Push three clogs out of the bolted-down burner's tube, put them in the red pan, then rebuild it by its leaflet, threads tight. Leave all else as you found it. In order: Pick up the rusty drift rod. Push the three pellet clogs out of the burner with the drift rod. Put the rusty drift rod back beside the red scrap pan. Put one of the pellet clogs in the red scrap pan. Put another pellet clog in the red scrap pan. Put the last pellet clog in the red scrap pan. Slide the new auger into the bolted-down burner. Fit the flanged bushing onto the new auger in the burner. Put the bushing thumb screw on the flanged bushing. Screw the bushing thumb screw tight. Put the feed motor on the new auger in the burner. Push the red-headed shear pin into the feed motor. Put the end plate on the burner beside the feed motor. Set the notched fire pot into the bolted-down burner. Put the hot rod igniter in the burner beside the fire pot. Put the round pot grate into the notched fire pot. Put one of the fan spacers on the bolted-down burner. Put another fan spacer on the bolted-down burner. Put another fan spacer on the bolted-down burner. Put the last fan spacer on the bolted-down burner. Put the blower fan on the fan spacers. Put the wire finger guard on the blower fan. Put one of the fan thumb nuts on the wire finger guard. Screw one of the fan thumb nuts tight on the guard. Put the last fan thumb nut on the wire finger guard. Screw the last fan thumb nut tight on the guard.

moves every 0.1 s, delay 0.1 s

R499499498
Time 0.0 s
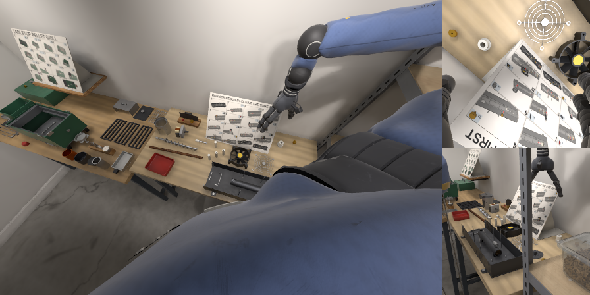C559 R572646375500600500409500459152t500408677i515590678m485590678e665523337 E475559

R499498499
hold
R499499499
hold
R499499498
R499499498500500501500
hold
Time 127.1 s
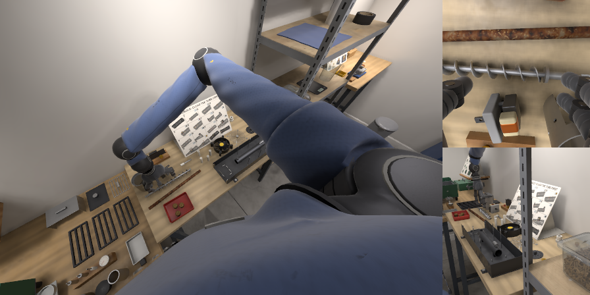C555 R416706332500599510419506442113t500431677i515568678m485567678e491570382 E476555

R500519499e500512498
R500510498
hold
R500499499
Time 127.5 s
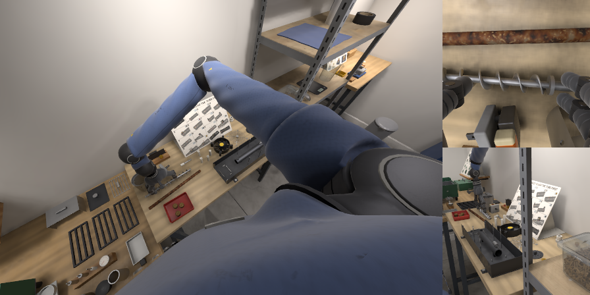C555 R416712332499599510419505442113t500431677i515568678m485567678e490573381 E476555

hold
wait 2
R499500498
R499502498
R500504499
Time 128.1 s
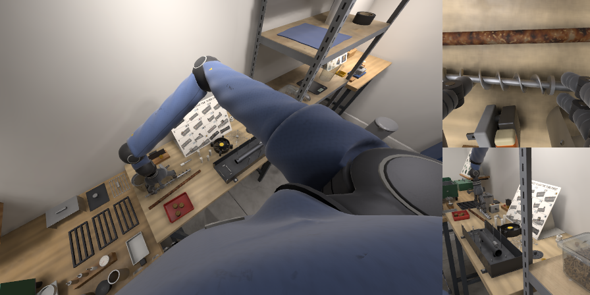C555 R416712333499599510419505442113t500431677i515568678m485567678e490573381 E476555

R500504499
R500504499t500499500
R500499499
hold
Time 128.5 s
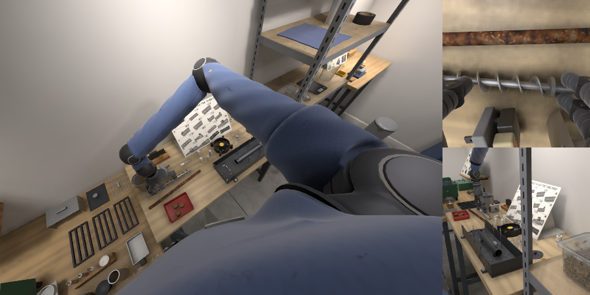C555 R416713333500599511419506442113t500432676i515568678m485567678e490574381 E476555

hold
Rt500498500
hold
hold
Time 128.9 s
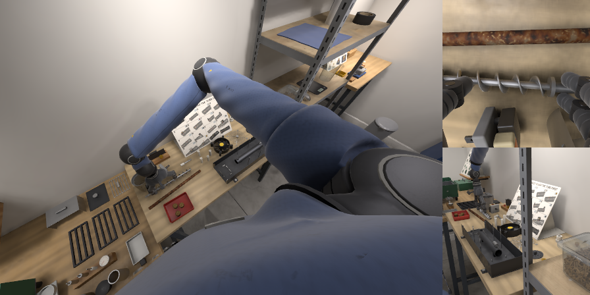C555 R416713333499599510419506442113t500432677i515567678m485567678e490574381 E476555

Rt500504500i500495500m500496500
hold
Rt500505500i500495500m500496500
R499500498t500499500i500495500m500495500
Rm500495500
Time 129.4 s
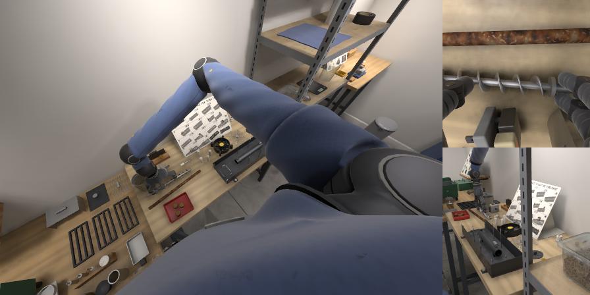C555 R416713333499599511419506442107t500433676i515563678m485563678e490574381 E476555

Rt500500501i500499500m500499500
Rt500505500i500498500m500498500
R500500499t500510501i500495501m500496501
R501501500t500512500i500493500m500494500
R505500503
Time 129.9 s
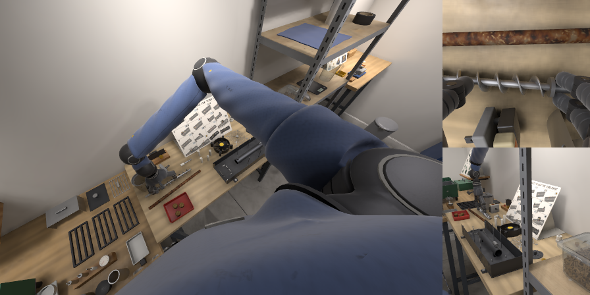C555 R416713333499599511419506442104t500434677i515560678m485560678e490574381 E476555

R510500506t500513500i500491500m500492500
R512500508i500490500m500491500
R511500508i500489500m500490500
R506500505
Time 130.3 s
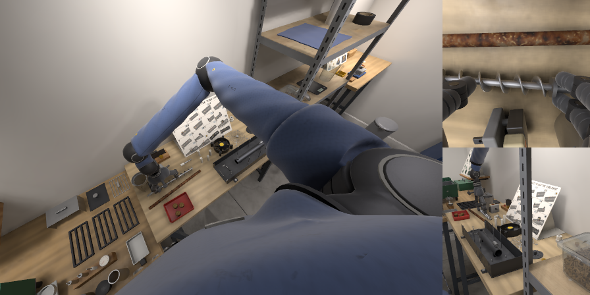C555 R420713335500599511419506442102t500436676i515560678m485560678e495574383 E476555

hold
Rt500509500i500491500m500492500
hold
Rt500506500i500494500m500495500
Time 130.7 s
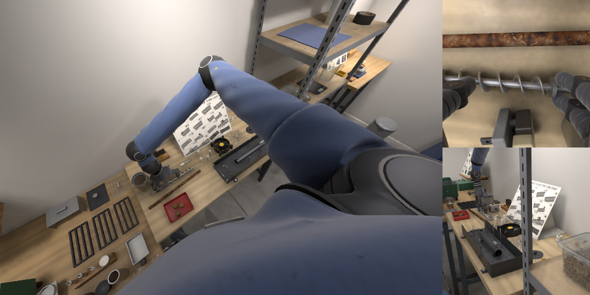C555 R421713336500599511419506442101t500436676i515560678m485560678e495574384 E476555

Rt500502500i500498500m500499500
Rt500499500i500501500m500501500
Rt500498500i500503500m500503500
Rt500497500i500504500m500504500
Rt500496500i500505500m500505500
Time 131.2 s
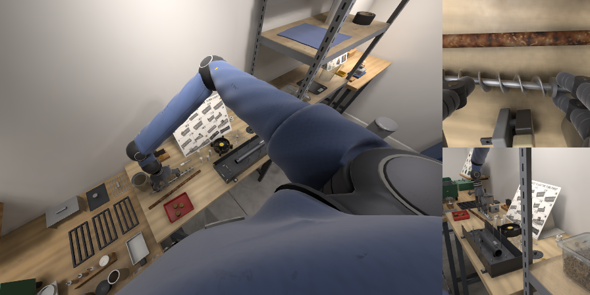C555 R421713336499599510419506442106t500434676i515562678m485563678e496574384 E476555

Rt500493500i500509500m500508500
Rt500492500i500509500m500505500
Ri500508500m500504500
Rt500494500m500502500
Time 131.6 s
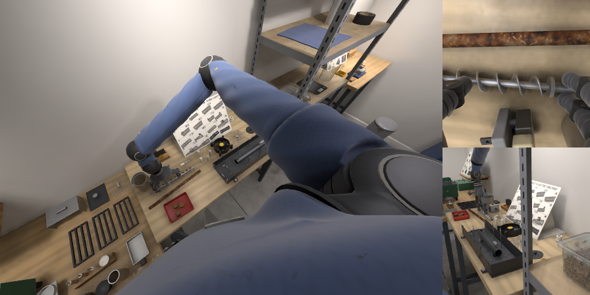C555 R421713336499599510419506442117t500430677i515571678m485568678e496574384 E476555

Rm500502500
Ri500501500m500502500
Ri500500499
Rt500500499i500498500m500501500
Rt500504500m500498500
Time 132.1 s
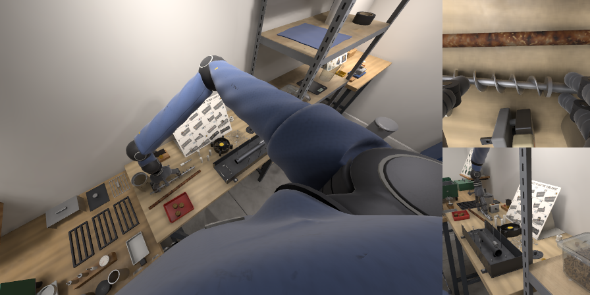C555 R421713336499599511419506442121t500427677i515572678m485569678e496574384 E476555

Rt500508500i500496501m500495500
Rt500510501i500494501m500493500
R500497499m500495501
R499489498499498500500t500507501
